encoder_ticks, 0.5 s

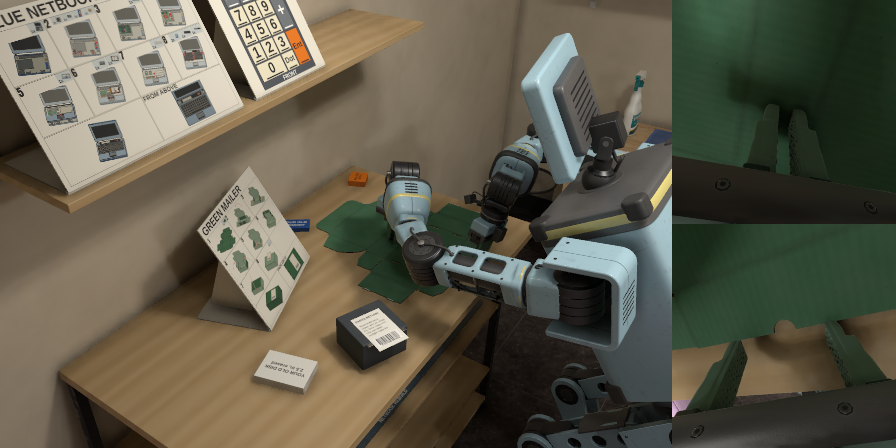R joints 121 23 -89 124 75 -79 106, 408 2 25, 17 24 -95, -6 -96 -26, 70. L joints 113 6 -72 63 66 -96 -37, 641 31 16, 13 1 -99, -99 -1 -13, 11. Torso joints 297. Base. Camera -165 1331 1075, 51 -66 -55, -80 -60 -2
3427,2313,1037,3456,2907,1145,3256,70,3335,2115,1234,2764,2798,958,1631,11,297,0,0,2048

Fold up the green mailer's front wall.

3450,2322,987,3534,2733,1153,3258,70,3329,2114,1230,2759,2797,962,1629,12,296,0,0,2048
